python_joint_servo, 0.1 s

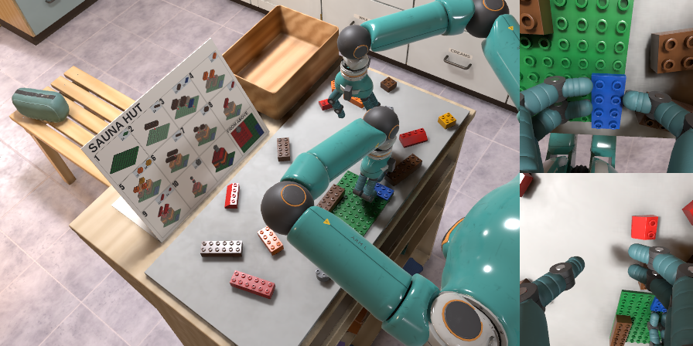R joints 123 66 -79 97 105 -93 -135, 527 -177 959, 0 -1 -100, -97 -22 1, 44, tips 0 -31 146, 12 30 146, -12 30 146. L joints 130 33 -87 105 -78 78 9, 395 -66 888, 2 -1 -100, 3 -100 1, 27, tips 0 24 130, 12 -20 131, -12 -20 130. Torso joints 383. Base. Camera 46 583 1951, 45 -40 -80, -77 -63 -13
right.servo_j([2.140, 1.160, -1.384, 1.687, 1.836, -1.622, -2.362])
right.gripper.move(0.044)
right.move_thumb(0.000, -0.031, 0.146)
right.move_index(0.012, 0.030, 0.146)
right.move_middle(-0.012, 0.030, 0.146)
left.servo_j([2.276, 0.581, -1.513, 1.829, -1.353, 1.358, 0.165])
left.gripper.move(0.027)
left.move_thumb(0.000, 0.024, 0.130)
left.move_index(0.012, -0.020, 0.131)
left.move_middle(-0.012, -0.020, 0.130)
torso.move(0.383)
base.move(0.000, 0.000, 0.000)

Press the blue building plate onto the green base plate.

right.move_thumb(0.000, -0.030, 0.145)
left.servo_j([2.284, 0.586, -1.504, 1.834, -1.343, 1.366, 0.168])
left.gripper.move(0.031)
left.move_thumb(0.000, 0.025, 0.130)
left.move_index(0.012, -0.023, 0.131)
left.move_middle(-0.012, -0.022, 0.130)
